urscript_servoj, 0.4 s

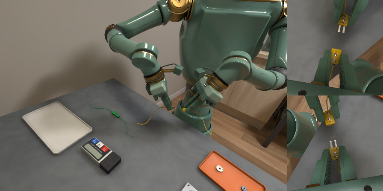R joints 36 63 -41 113 116 -88 -29, 398 -251 117, 0 50 -87, 100 1 0, 15. L joints 48 -8 -58 85 77 -101 9, 400 -176 114, 0 -50 -87, -100 0 0, 15. Torso joints 366. Camera 861 -330 459, -83 -4 -56, -8 99 6
servoj([0.6294, 1.1001, -0.7187, 1.9642, 2.0163, -1.5356, -0.5147]) # right
rq_move(221) # right
servoj([0.8431, -0.1338, -1.0181, 1.4756, 1.3504, -1.7632, 0.1649]) # left
rq_move(220) # left
set_torso([0.366])

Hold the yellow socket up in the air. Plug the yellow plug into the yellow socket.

servoj([0.6500, 1.0735, -0.7314, 1.9634, 2.0017, -1.5460, -0.4845]) # right
rq_move(255) # right
servoj([0.8472, -0.1449, -1.0206, 1.4632, 1.3463, -1.7594, 0.1645]) # left
rq_move(255) # left
